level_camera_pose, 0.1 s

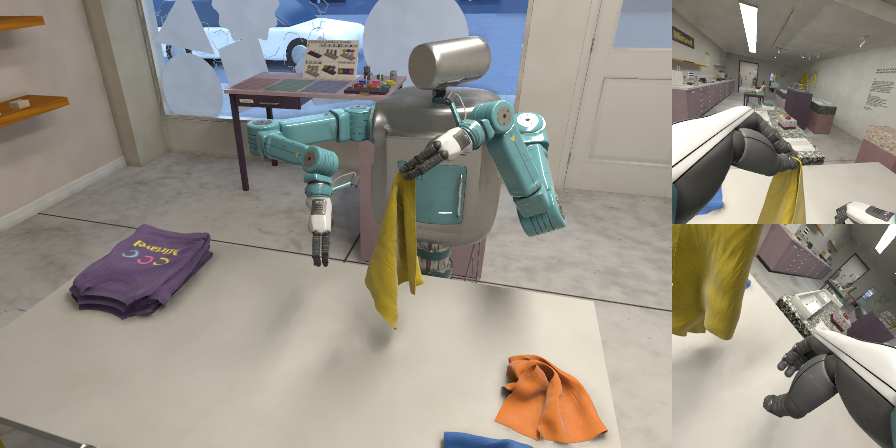R -51 616 976, 0 100 0, -11 0 -99, 41, tips 15 19 124, 21 75 125, 4 75 126. L 129 377 904, -83 56 1, 18 24 96, 0, tips 15 -41 125, 21 -49 125, 4 -47 126. Base. Camera 1618, -2 48 88, 100 4 0
R487654494500600500489500401041t500500500i500500500m500500500 L532594476417556501518524596000t500500500i500500500m500500500 B500500500

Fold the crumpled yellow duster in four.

Rt500501500 L532594476416555503518523596000t505463481i497524488m501513492
